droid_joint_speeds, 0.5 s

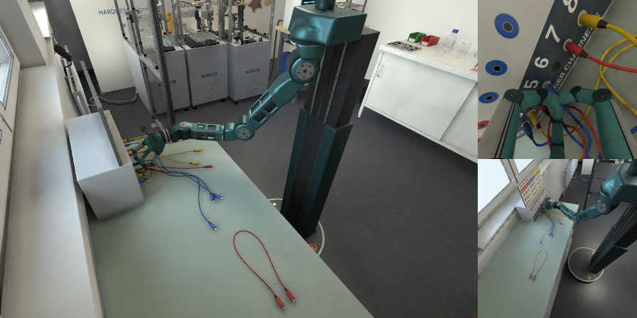R joints 32 30 62 84 -31 97, 690 -254 50, 75 -2 -66, -66 2 -75, 1, tips 0 -5 133, 9 5 137, -9 5 137. Torso joints 679. Base. Camera 753 686 792, -40 -65 -64, -86 50 2

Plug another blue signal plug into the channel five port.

[-0.03, 0.08, -0.15, 0.11, 0.03, -0.13, 1.00, 0.000, 0.000, 0.000, 0.000, 0.000, 0.000, 0.000, 0.000, 0.000, 0.000, 0.000, 0.000, 0.000]
